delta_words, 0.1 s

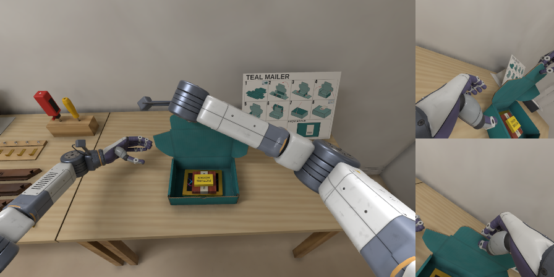R -57 434 486, 0 98 21, -2 -21 98, 1, tips 15 38 125, 21 53 126, 4 53 127, -13 55 122, -28 57 109. L -231 588 463, 96 26 -12, -13 0 -99, 70, tips 15 -4 124, 21 -89 125, 4 -89 125, -13 -89 122, -27 -88 110. Base. Head 0 48. Camera 717, 0 74 67, 100 0 0

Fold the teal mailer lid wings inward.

R near 4 tipaway 0 close 1t502515493i499492496m501495496r500492500l500492500 L right 0 close 1i500500500m500500500r500500500l499496499 B500500500
